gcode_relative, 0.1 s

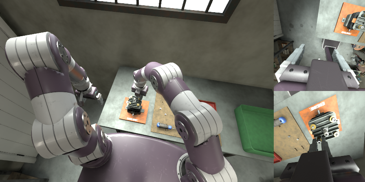R 448 90 975, 0 0 -100, 18 98 0, 17. L 300 333 1084, -1 0 -100, 0 -100 0, 94. Base. Camera 11 17 1722, 54 11 -84, 21 -98 0

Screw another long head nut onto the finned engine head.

T1 G91 G1 X0.0 Y0.0 Z0.0 A0.0 B0.0 C-6.1 S17.0
